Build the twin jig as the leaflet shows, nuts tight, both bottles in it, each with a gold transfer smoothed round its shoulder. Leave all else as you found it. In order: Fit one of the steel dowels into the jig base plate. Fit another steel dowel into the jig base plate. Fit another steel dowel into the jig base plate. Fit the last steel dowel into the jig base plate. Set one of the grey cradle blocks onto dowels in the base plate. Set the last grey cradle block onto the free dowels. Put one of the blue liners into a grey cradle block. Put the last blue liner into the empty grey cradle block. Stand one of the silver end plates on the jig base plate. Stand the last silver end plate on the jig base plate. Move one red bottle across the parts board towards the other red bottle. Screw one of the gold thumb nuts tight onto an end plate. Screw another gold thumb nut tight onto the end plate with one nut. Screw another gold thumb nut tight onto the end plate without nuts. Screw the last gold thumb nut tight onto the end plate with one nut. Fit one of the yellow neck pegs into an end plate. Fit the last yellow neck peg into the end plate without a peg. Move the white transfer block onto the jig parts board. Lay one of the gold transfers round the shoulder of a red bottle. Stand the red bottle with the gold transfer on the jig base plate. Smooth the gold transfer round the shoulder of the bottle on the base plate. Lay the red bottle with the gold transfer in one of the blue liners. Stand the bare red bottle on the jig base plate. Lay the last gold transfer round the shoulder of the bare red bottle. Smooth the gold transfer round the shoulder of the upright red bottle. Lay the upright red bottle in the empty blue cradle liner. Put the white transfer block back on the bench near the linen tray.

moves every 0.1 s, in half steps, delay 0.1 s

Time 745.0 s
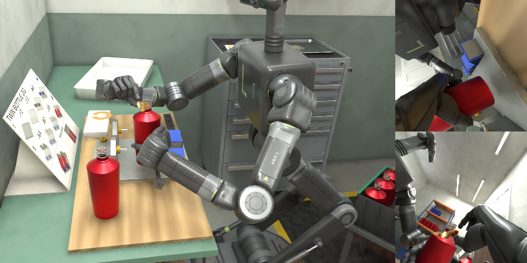C527 R459627544554531422517405474007t515531624i516562625m506544574r490540566l478539560e487657627 L467660534438534571424498435069t513498625i522414626m505414626r489413622l473396603e546663462

R509500493
R508500495
R506498496 Lt499448492i499530495r500508499l499500500
R505498498
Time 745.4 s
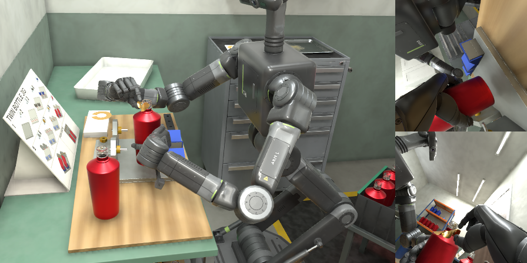C527 R460628542553531421518405474007t515531624i516562625m506544574r490540566l478539560e487658626 L467660534438534571424498435069t513498625i522414626m505414626r489413622l472396603e546663462

hold
Lt500448492m499516497
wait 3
R503496503 Lt501448492l500501501
R505494504
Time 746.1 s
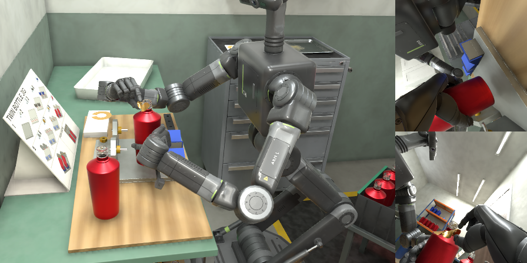C527 R460628542553531421518405474007t515531624i516562625m506544574r490540566l478539560e487658626 L467660534438534571424498435069t514498625i522414626m505414626r488413622l472396602e546663462

hold
R504496506 Lt501448492r500508500l500503502
hold
hold
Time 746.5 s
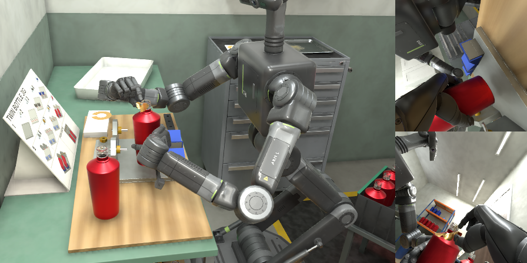C527 R461627543553531421518405474007t515531624i516562625m506544574r490540566l478539560e488658627 L467660534438534571424498435069t516498626i522414626m505414626r488414622l472398604e546663462

hold
Rt500501500i500499500
Rt500504500i500496500
hold
Ri500496500
Rt500503500i501496500
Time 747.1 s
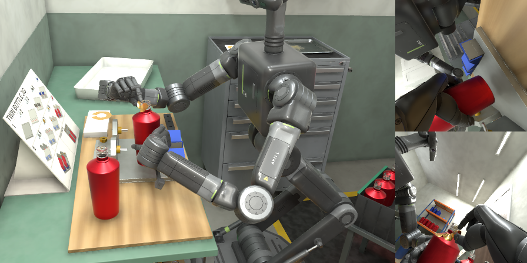C527 R461627543553531421518405474002t515534624i516558625m506544574r490540566l478539560e488658627 L467660534438534571424498435069t516498626i522414626m505414626r488414622l472398604e546663462

Ri500497500
Rt499503500
Rt500502500i500497499r500500499l500500499
Rt500503499i501496499m500500497r500500497l501500498
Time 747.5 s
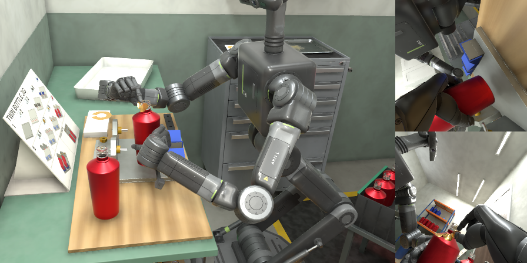C527 R461627543553531421518405474000t515537624i516555625m506543574r490540566l478539560e488658627 L467660534438534571424498435069t516498626i522414626m505414626r488414622l472398604e546663462

Ri501496499l501500497
Rm500500497r500500497 Lt499448492m500516497l501502501
Rm500500497r500500497l500500498
Rr500501498l500501498
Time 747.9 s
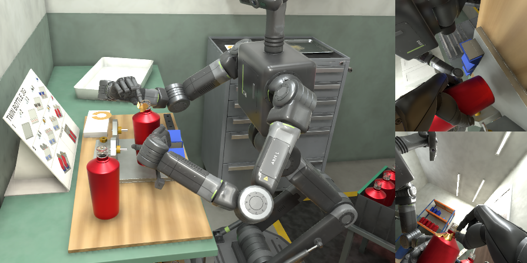C527 R461627543553531421518405474000t515538623i517552625m506544570r490540562l479539557e488658627 L467660534438534571424498435069t516498626i522414626m505414626r488414622l473399604e546663462

hold
Rm500500499
hold
R503498503
R502498505
hold
R502498507r500500499
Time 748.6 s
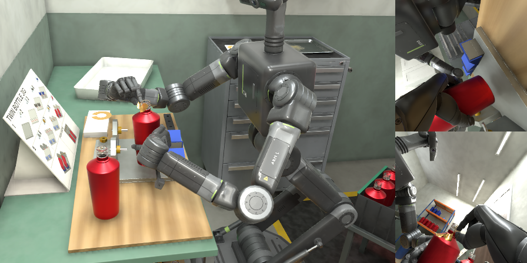C527 R461627543553531421518405474000t515538623i517552625m506544568r490541561l479540555e488658627 L467660534438534571424498435069t516498626i522414626m505414626r488414622l473399604e546663462

R502500507
R502500507
R502498507
hold
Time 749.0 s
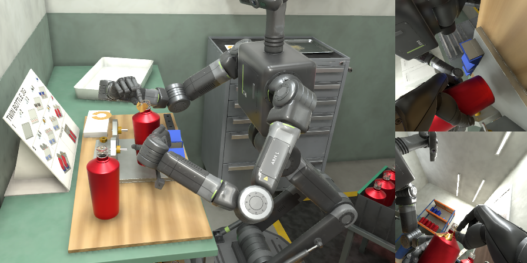C527 R460628544553531421518405474000t515539623i517552625m506544568r490541560l479540555e488658628 L467660534438534571424498435069t516498626i522414626m505414626r488414622l473399604e546663462

R502498505
hold
R503498503
hold
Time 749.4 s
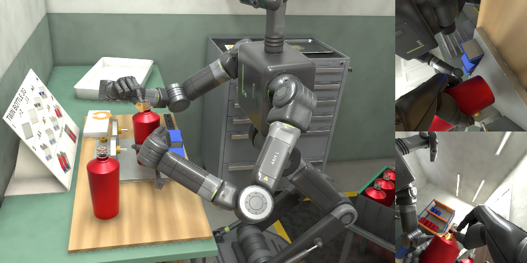C527 R461628544553531421518405474000t515539623i517552625m506544568r490541560l479540555e488658628 L467660534438534571424498435069t516498626i522414626m505414626r488414622l473399604e546663462

Lt498448492r500508499l501502501
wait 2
R503498503
R502498505
hold
R502496507
hold
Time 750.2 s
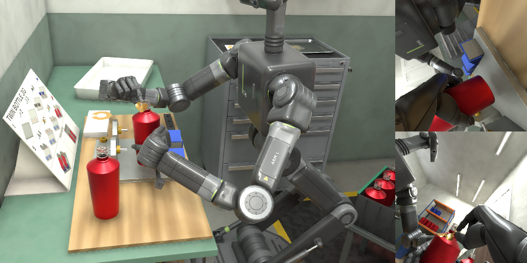C527 R461628545553531421518405474000t515539623i517552625m506544568r490541560l479540555e488659628 L467660534438534571424498435069t516498626i522414626m505414626r488414622l473399604e546663462

R502498505
R502498505
Rt500498501i499504501m500500506r500499506l500499505
R501498504t500499500i499501500r500499505l500499504
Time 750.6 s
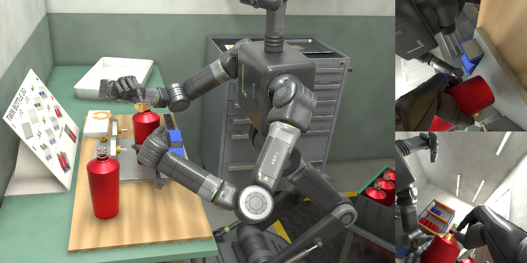C527 R461628546553531421518405474000t515538623i517553625m506543570r490541562l479540556e488659629 L467660534438534571424498435069t516498626i522414626m505414626r488414622l473399604e546663462

Rt500501500i500498500m500500502r500500502l500500501
Rm500500497r500501498l500501498
Rt500502500i500498499r500500497
Rt500500501i500504501m500500503r500500502l500500502
